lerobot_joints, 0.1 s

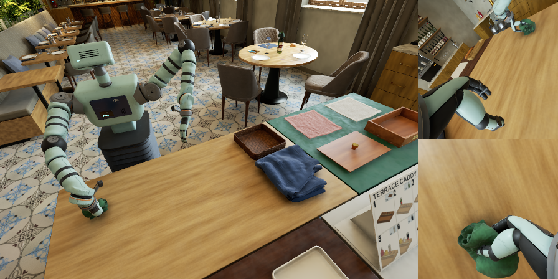R joints 87 18 -94 36 136 -105 38, 528 -118 37, -71 -40 -59, 51 29 -81, 8, tips 13 26 105, 18 46 104, 4 47 105. L joints 27 137 -50 144 72 -10 46, 325 361 182, 0 0 -100, -96 29 0, 48, tips 12 -9 105, 18 -70 105, 4 -70 105. Torso joints 243. Base. Camera 1218 313 853, -77 16 -62, 25 97 -6
{"right_j1.pos": 87.4, "right_j2.pos": 17.9, "right_j3.pos": -93.5, "right_j4.pos": 35.7, "right_j5.pos": 136.2, "right_j6.pos": -105.4, "right_j7.pos": 37.5, "right_grip.pos": 10, "right_thumb_x.pos": 13.0, "right_thumb_y.pos": 26.0, "right_thumb_z.pos": 105.3, "right_index_x.pos": 18.2, "right_index_y.pos": 46.3, "right_index_z.pos": 104.5, "right_middle_x.pos": 3.9, "right_middle_y.pos": 47.5, "right_middle_z.pos": 104.6, "left_j1.pos": 27.5, "left_j2.pos": 137.0, "left_j3.pos": -49.8, "left_j4.pos": 143.5, "left_j5.pos": 72.3, "left_j6.pos": -9.6, "left_j7.pos": 45.6, "left_grip.pos": 60, "left_thumb_x.pos": 12.2, "left_thumb_y.pos": -8.9, "left_thumb_z.pos": 104.5, "left_index_x.pos": 17.7, "left_index_y.pos": -69.6, "left_index_z.pos": 105.2, "left_middle_x.pos": 3.6, "left_middle_y.pos": -69.9, "left_middle_z.pos": 105.3, "t1.pos": 242.8, "forward.pos": 0.0, "left.pos": 0.0, "turn_left.pos": 0.0}

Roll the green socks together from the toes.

{"right_j1.pos": 87.4, "right_j2.pos": 18.7, "right_j3.pos": -93.4, "right_j4.pos": 37.4, "right_j5.pos": 134.1, "right_j6.pos": -102.1, "right_j7.pos": 37.0, "right_grip.pos": 0, "right_thumb_x.pos": 13.2, "right_thumb_y.pos": 33.8, "right_thumb_z.pos": 102.3, "right_index_x.pos": 17.8, "right_index_y.pos": 47.6, "right_index_z.pos": 103.9, "right_middle_x.pos": 3.9, "right_middle_y.pos": 50.0, "right_middle_z.pos": 104.5, "left_j1.pos": 27.5, "left_j2.pos": 136.8, "left_j3.pos": -49.8, "left_j4.pos": 143.5, "left_j5.pos": 72.2, "left_j6.pos": -9.8, "left_j7.pos": 45.7, "left_grip.pos": 60, "left_thumb_x.pos": 12.3, "left_thumb_y.pos": -8.7, "left_thumb_z.pos": 104.5, "left_index_x.pos": 17.7, "left_index_y.pos": -70.3, "left_index_z.pos": 105.2, "left_middle_x.pos": 3.7, "left_middle_y.pos": -69.4, "left_middle_z.pos": 105.3, "t1.pos": 242.9, "forward.pos": 0.0, "left.pos": 0.2, "turn_left.pos": 0.0}
